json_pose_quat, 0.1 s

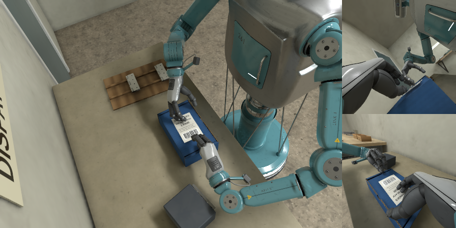R 406 27 86, -29 49 -82, 90 44 -6, 60, tips 15 9 125, 22 84 126, 4 85 125. L 442 164 97, 0 -87 -50, 0 50 -87, 14, tips 15 -33 124, 21 -61 126, 4 -61 125. Base. Camera 654 541 902, -19 -54 -82, -89 45 -9
{"right": {"position": [0.406, 0.027, 0.086], "rotation": [0.268, -0.514, -0.804, -0.135], "gripper": 0.060, "thumb": [0.015, 0.009, 0.125], "index": [0.022, 0.084, 0.126], "middle": [0.004, 0.085, 0.125]}, "left": {"position": [0.442, 0.164, 0.097], "rotation": [0.001, 0.000, -0.865, 0.501], "gripper": 0.014, "thumb": [0.015, -0.033, 0.124], "index": [0.021, -0.061, 0.126], "middle": [0.004, -0.061, 0.125]}, "base": [0.000, 0.000, 0.000]}

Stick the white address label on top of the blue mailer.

{"right": {"position": [0.406, 0.030, 0.090], "rotation": [0.272, -0.514, -0.804, -0.126], "gripper": 0.065, "thumb": [0.015, 0.009, 0.124], "middle": [0.002, 0.093, 0.126]}, "left": {"position": [0.441, 0.168, 0.100], "rotation": [-0.003, 0.013, -0.870, 0.493], "gripper": 0.026, "thumb": [0.015, -0.024, 0.124], "index": [0.021, -0.069, 0.126], "middle": [0.004, -0.069, 0.126]}}
